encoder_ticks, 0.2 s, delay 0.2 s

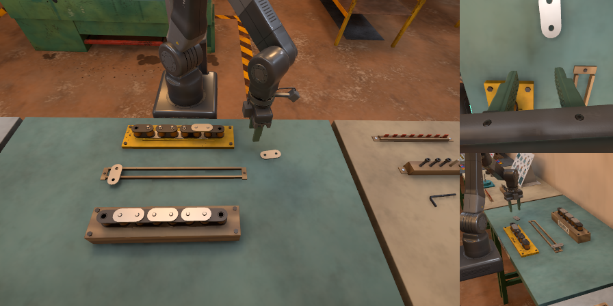R joints -50 25 104 0 52 -47, 358 252 98, 0 -1 -100, 99 12 0, 45. Torso joints 441. Base. Camera 837 140 626, -60 5 -80, 2 100 5
1480,2327,3228,2045,2639,1515,45,441,0,0,2048

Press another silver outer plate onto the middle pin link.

1442,2419,3128,2047,2648,1528,45,441,0,0,2048
